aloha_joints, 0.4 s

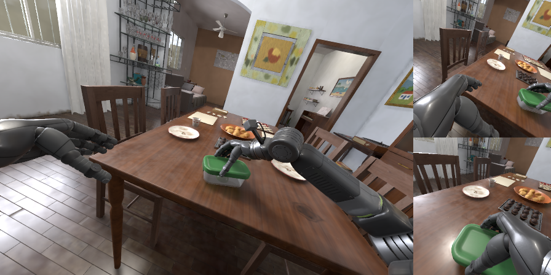R joints 132 77 -84 108 78 -64 66, 626 -353 72, 26 40 -88, 91 -40 8, 88, tips 16 -10 124, 21 89 126, 5 97 126, -12 96 122, -28 97 106. L joints 147 40 -101 110 83 -33 102, 598 -27 144, -3 -82 -57, -100 4 0, 96, tips 16 12 123, 21 -105 124, 4 -106 125, -13 -107 122, -28 -105 102. Torso joints 31. Camera 317 -48 330, 75 -53 -39, -47 -85 24
[2.560, 0.698, -1.756, 1.916, 1.450, -0.577, 1.788, 1.00, 0.016, 0.012, 0.123, 0.021, -0.105, 0.124, 0.004, -0.106, 0.125, -0.013, -0.107, 0.122, -0.028, -0.105, 0.102, 2.308, 1.352, -1.469, 1.888, 1.365, -1.118, 1.151, 0.92, 0.016, -0.010, 0.124, 0.021, 0.089, 0.126, 0.005, 0.097, 0.126, -0.012, 0.096, 0.122, -0.028, 0.097, 0.106, 0.031]

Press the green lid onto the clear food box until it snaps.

[2.573, 0.700, -1.750, 1.918, 1.459, -0.585, 1.786, 1.00, 0.016, 0.012, 0.123, 0.021, -0.105, 0.125, 0.004, -0.107, 0.125, -0.013, -0.107, 0.122, -0.028, -0.105, 0.102, 2.419, 1.340, -1.547, 1.876, 1.400, -1.144, 1.150, 0.76, 0.014, 0.032, 0.127, 0.020, 0.071, 0.125, 0.006, 0.080, 0.125, -0.011, 0.090, 0.123, -0.029, 0.095, 0.107, 0.028]
